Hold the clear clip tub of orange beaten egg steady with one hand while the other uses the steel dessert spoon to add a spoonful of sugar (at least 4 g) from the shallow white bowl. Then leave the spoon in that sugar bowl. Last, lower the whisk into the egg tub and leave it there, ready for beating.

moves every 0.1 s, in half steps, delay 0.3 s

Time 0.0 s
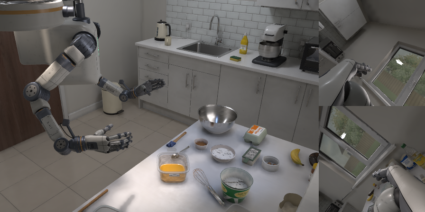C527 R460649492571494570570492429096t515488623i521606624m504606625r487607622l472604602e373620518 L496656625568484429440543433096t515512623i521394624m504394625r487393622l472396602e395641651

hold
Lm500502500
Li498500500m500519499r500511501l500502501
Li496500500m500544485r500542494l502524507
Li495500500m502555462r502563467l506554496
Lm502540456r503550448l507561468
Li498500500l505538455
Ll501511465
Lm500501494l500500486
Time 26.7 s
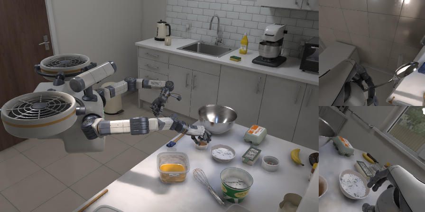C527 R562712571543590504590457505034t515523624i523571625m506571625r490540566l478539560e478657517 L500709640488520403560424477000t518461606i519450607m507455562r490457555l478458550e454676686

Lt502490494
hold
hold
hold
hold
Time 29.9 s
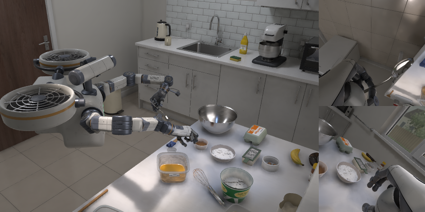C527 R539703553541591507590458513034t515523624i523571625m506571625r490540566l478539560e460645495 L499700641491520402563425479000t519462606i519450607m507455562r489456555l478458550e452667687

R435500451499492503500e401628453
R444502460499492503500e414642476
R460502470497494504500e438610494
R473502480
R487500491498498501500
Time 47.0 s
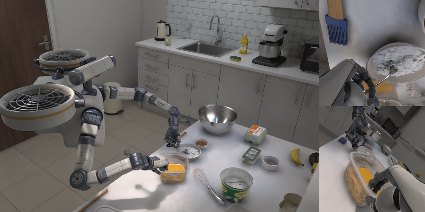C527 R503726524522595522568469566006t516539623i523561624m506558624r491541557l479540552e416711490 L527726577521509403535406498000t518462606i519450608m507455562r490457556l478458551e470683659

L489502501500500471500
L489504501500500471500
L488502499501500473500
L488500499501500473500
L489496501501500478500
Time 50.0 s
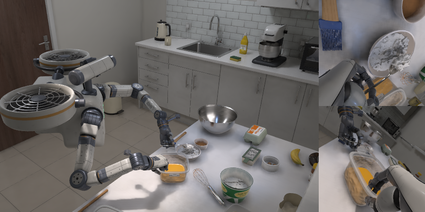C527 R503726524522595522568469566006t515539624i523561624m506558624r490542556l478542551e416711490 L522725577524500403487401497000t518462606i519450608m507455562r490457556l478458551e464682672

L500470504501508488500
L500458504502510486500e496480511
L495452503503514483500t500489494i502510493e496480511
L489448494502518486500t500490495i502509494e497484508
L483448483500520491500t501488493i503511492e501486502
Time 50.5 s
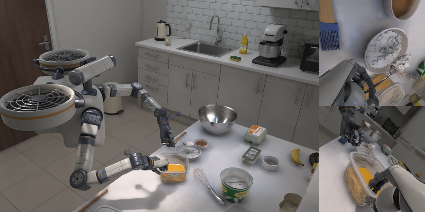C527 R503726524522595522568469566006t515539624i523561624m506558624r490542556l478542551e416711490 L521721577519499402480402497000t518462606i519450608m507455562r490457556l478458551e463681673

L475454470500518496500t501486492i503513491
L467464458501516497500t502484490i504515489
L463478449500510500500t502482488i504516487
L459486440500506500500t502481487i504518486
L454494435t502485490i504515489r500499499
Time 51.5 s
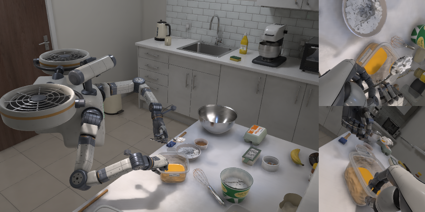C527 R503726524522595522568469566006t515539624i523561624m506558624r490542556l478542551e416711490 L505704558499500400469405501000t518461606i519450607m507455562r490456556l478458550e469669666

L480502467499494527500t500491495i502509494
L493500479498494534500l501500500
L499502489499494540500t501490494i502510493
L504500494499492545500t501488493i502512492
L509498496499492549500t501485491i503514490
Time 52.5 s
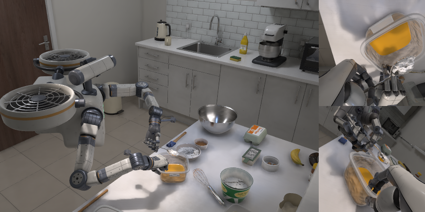C527 R503726524522595522568469566006t515539624i523561624m506558625r490543556l478542551e416711490 L498704542508500400525403502000t518461605i520450607m507455562r490456555l478458550e474672652

L522490496498490556500
L521490497498490556500
L521490497498490556500
L522492496497490554500
L520492495497492546500e502500466
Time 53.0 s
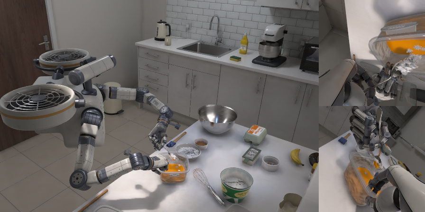C527 R503726524522595522568469566006t515539624i523561624m506558625r490543556l478542551e416711490 L504702541516505401570429508000t518461605i520450607m507455562r490456555l478458550e475678645

L514494498497494537500e503486474
L510494498499494527500e503482483
L506498499500496515500e502490490
L504500500499498507500t504482488i504517487
L503500501t503486492i503513491m500500499
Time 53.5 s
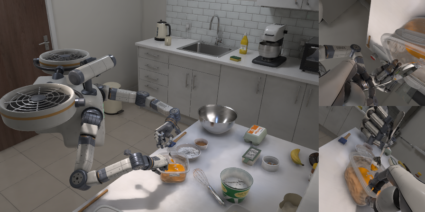C527 R503726524522595522568469566006t515539624i523561624m506558625r490543556l478542551e416711490 L510700541520511403594469516000t517461605i520450607m507455562r490456555l478458550e476679636

Lt502490495i502509494r500500499l500500499
Lt502491495i502508495
Ll500500501
Lm500500501r500500501
hold
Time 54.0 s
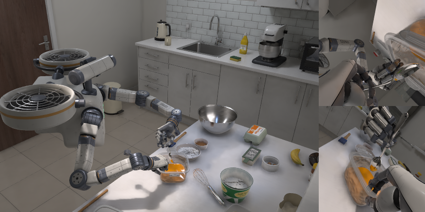C527 R503726524522595522568469566006t515539624i523561624m506558625r490543556l478542551e416711491 L511700541521512403596476517000t517461606i519450607m507455562r490456555l478458550e476678634

Rt500505498i500497499m500497499 L498494501501502497500
Rt500499500i500499500m500499500 L497484504503502492500
Rt500498500i500502500m500502500 L499468512506506484500
Rt500497500i500505500m500505500 L504456522509510476500
Rt500488500i500512500m500511500r500499502l500499501 L511458537513516467500
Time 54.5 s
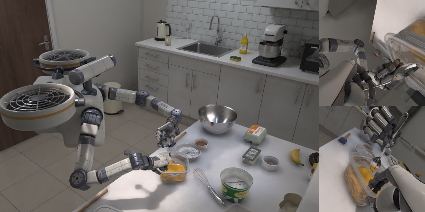C527 R503726524522595522568469566006t515539624i523561624m506558625r490543556l478542551e416711491 L511700541520512403595475517000t517461606i519450607m507455562r490456556l478458551e476678634

Rt500482500i500513501m500513500r500498504l500498505 L522470556516520459500e499462512
R500496500t500487500i500506500r500499503l500499504 L531494572518520454500
R497490499i500501500r500499506l501498504 L539522579517520452500t503490494i502510493
R496478495l501499504 L541544578516520455500t503487493i503512492
R493464490r500499505l501499504 L538560573516518457500t503485491i503513490
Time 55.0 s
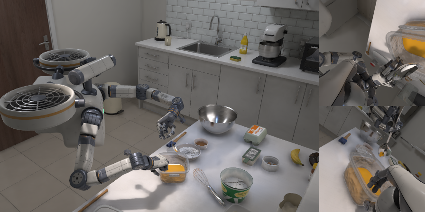C527 R503726524522595522568469566029t515526624i523572625m506569625r490542558l478540552e416711490 L513691549513517402587450503000t517461606i519450607m507455562r490456556l478458551e476668637

R500456485497504499500r500500502 L532572564515518462500t503483490i503515489
R517452479497510499500r500500502 L530578559514516465500t504482488i504517487
R540458473496516497500 L525576550512514470500t504480487i504518486
R565468465494522496500 L520568539509510476500
R582480464491526495500 L512556525506506484500
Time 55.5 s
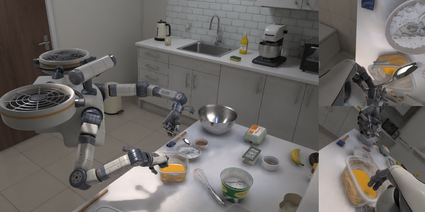C527 R502719522523595521569469566039t514520624i523573625m506574625r490540565l479539559e417708489 L522703569505528404558421480000t517461605i520450607m507455562r490456556l478458551e476667643

R593488463491528495500 L506546513505502491500t503484490i503515489l501500499e500512504
R597500466493528494500 L502538504t503487492i503512492e501508497
R598512470492528493500 L502530499t503491495i502509495m500500499r500500499
R598526479492528493500 L500522500500500500500
R598540483493526494500 L500516500
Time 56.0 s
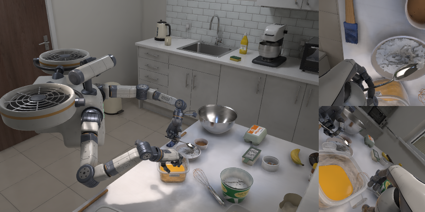C527 R520711513528595510580471553039t514520624i523573625m506574625r490540566l479539559e428698483 L527721578503534406540413470000t517461605i520450607m507455562r490456556l478458551e475673646

R592544490493522494500 L500508500m500500501
R583542494493520494500
R565532496496516495500
R543522498496510497500
R524514500496506497500 L500500500
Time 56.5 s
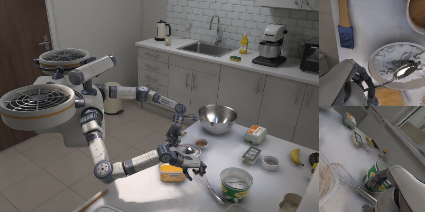C527 R546718506532595497589471534039t514520624i523573625m506574625r490540566l479539559e446697488 L527726578503534406540413470000t518462606i519450608m507455562r490456555l478458550e475675645

R510506502
hold
hold
hold
hold
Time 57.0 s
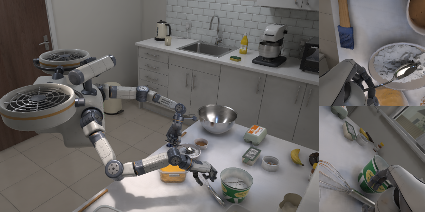C527 R556723505533594491592470527039t514520624i523573625m506574625r490540566l479539559e453701495 L527726578503534406540413470000t518462606i519450608m507455563r490456555l478458550e475675645

hold
hold
hold
hold
hold
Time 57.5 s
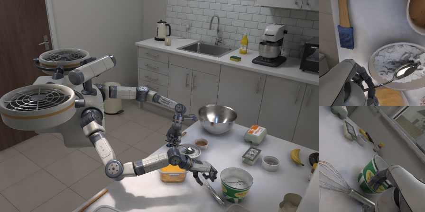C527 R556723505534594491591470527039t514520624i523573625m506574625r490540566l479539559e453701495 L527726578503534406540413470000t518462606i519450608m507455563r490456555l478458550e475675645

hold
hold
hold
hold
hold
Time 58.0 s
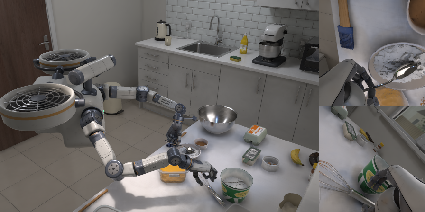C527 R556723505534594491591470527039t514520624i523573625m506574625r490540566l479539559e453701495 L527726578503534406540413470000t518462606i519450608m507455563r490456555l478458550e475675645

hold
hold
hold
hold
hold
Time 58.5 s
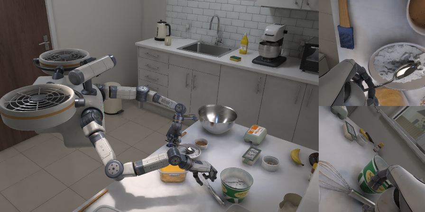C527 R556723505534594491591470527039t514520624i523573625m506574625r490540566l479539559e453701495 L527726578503534406540413470000t518462606i519450608m507455563r490456555l478458550e475675645

hold
hold
hold
hold
hold
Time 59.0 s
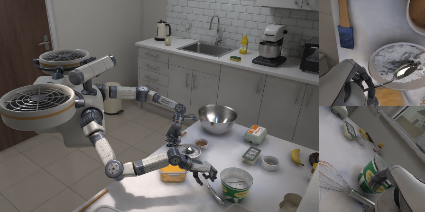C527 R556723505534594491591470527039t514520624i523573625m506574625r490540566l479539559e453701495 L527726578503534406540413470000t518462606i519450608m507455563r490456555l478458550e475675645

hold
hold
Lt502492496i502508494r500500501l500500501
Lt501496499i501504498r500500501
Lt500501500i500500501r500500499l500500499
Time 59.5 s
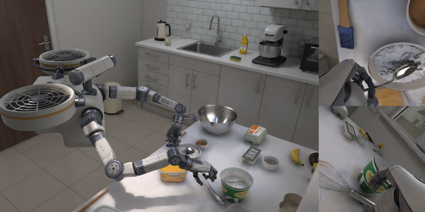C527 R556723505534594491591470527039t514520624i523573625m506574625r490540566l479539559e453701495 L527726578503534406540413470000t518462606i519450608m507455563r490456555l478458550e475675645

Lt500502500i500498501r500500499l500500499
Lt500505501i499496500
Lt500513499i498484498m500501504r500500503l501502502
Lt499517500i497478498m500501506r500501503l501502505
Lt499510499i498484499m500500506r500502507
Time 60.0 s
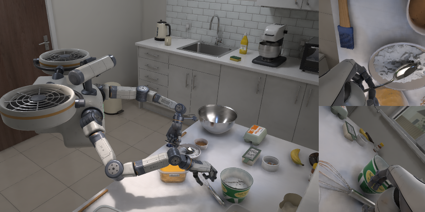C527 R556723505534594491591470527039t514520624i523573625m506574625r490540566l479539559e453701495 L527726578503534406540413470000t517464606i519449609m507455563r490457555l478458550e475675645

Lt500503500i499494500m499500506r500504505l500501506
Lt500499500m499501505r500502505
Lm500501504r500501504l500500504
hold
Lm500500501
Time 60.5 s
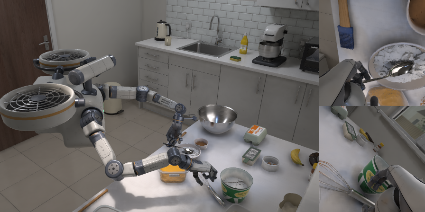C527 R556723505534594491591470527039t514520624i523573625m506574625r490540566l479539559e453701495 L527726578503534406540413470022t516479606i517427607m506456570r490459561l478460555e475675645

hold
L501500502r500500501
L500494509
L499488521
L497480537
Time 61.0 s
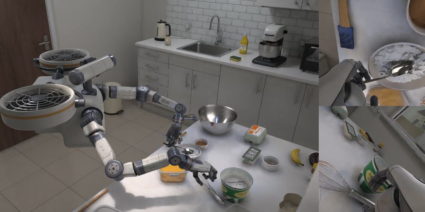C527 R556723505534594491591470527039t514520624i523573625m506574625r490540566l479539559e453701495 L527726578503534406540413470021t517478606i517428607m506457574r490460565l478461559e475675645

L497474550501502497500i500501500
L496470553504510489500
L493470547507520481500
L490472540511532471500
L487474535514540463500
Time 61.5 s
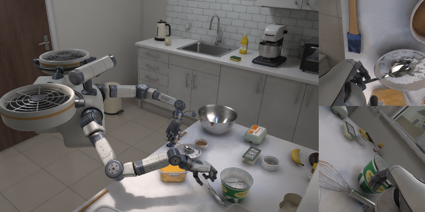C527 R556723505534594491591470527039t514520624i523573625m506574625r490540566l479539559e453701495 L526723586503535406539413469021t517478606i517428608m506457574r490460566l478460559e474673652

L486476531516542457500
L485476529516544457500e483462534
L484472532516544457500
R500500500 L483474530516542457500
L485474529516542457500
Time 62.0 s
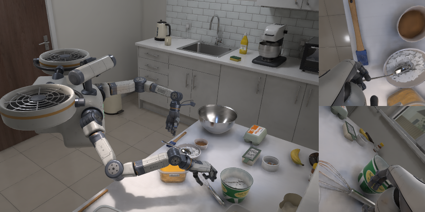C527 R556723505534594491591470527039t514520624i523573625m506574625r490540566l479539559e453701495 L523716596488546412501411454020t517478606i517429608m506457574r490460566l478460559e470666663

L484476527516542459500
L487480524512534468500
L492486515508522479500
L496494506504512489500
L498498501
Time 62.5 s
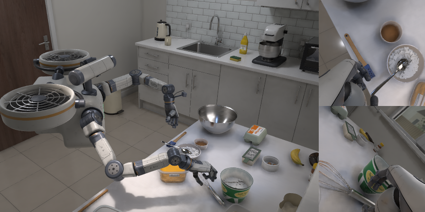C527 R556724505534594491591470527039t514520624i523573625m506574625r490540566l479539559e453701495 L518709605478565427448429452020t517478606i517429608m506457574r490460566l478460559e464658673

hold
hold
hold
L500500500t501501503i500497504m500500503
Lt501508511i500488513m499497518
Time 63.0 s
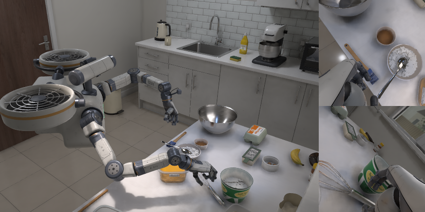C527 R556724505534594491591470527039t514520624i523573625m506574625r490540566l479539559e453701495 L517708607477570433436437456020t517478606i517429608m506457574r490460566l478460559e461657676

Lt501520517i502476517m499481539
Lt500529513i505473511m500448545
Lt498526505i505482503m501446531
Lt498515500i505492500m501460511
Lt498506499i503496499m501481500
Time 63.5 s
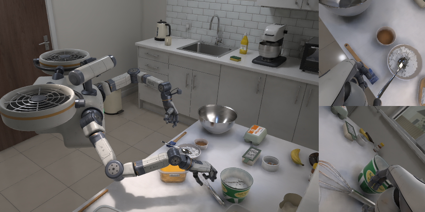C527 R556724505534594491591470527039t514520624i523573625m506574625r490540566l479539559e453701495 L517708607477570432436437456038t518487618i517414622m505453595r490460566l478460559e461657676

hold
hold
L497500499503504496500t500494501i500508501m500507500
L493500499505508491500t500488501i500516501m500513500
L486502498510516484500t500485501i500515501m500513500
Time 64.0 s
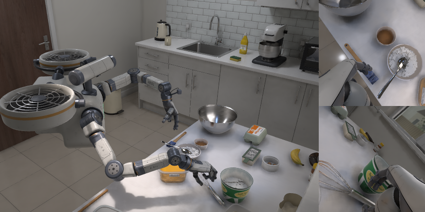C527 R556724505534594491591470527039t514520624i523573625m506574625r490540566l479539559e453701495 L517708607477570432436437456096t515512623i523394624m506395625r490460566l478460559e462657676

L480502494514524478500t500487500i500512500m500512500
L473502490518532472500t500487500i500513500m500512500
L471504489521538468500t500487500i500512500m500512500
L469504490522540466500t500487500i500512500m500512500e487484510
L467506491522540466500t500489500i500510500m500512500
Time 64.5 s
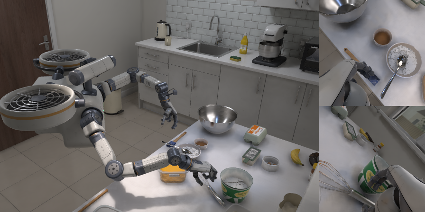C527 R556724505534594491591470527039t514520624i523573625m506574625r490540566l479539559e453701495 L514708607478577440425447460072t515497624i523412625m506409625r490460566l478460559e460656677

L465508492522540466500t500491500i500505500m500510500
L465512492522540466500t500498500i500504500m500505500
L466516489522540466500t500497500m500503500
L466522489522540466500t500499500m500501500
L464530490522540466500t500492498i500504499m500504499r500499498l501500499
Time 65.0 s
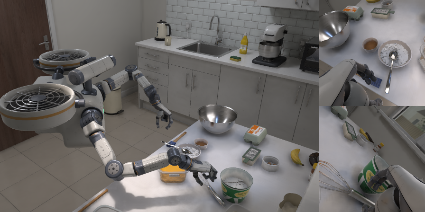C527 R556724505534594491591470527039t514520624i523573625m506574625r490540566l479539559e453701495 L506710605488593464403481485036t515479624i523429625m506428625r490460566l478460559e457653680

L465534492520538467500t500497500i500502500m500501500r500499500l501500500
L470532492517534470500t500500501i500499500m500499500
L475528494515528475500t500503501e502516504
L483520497512520483500
L489512496507512490500
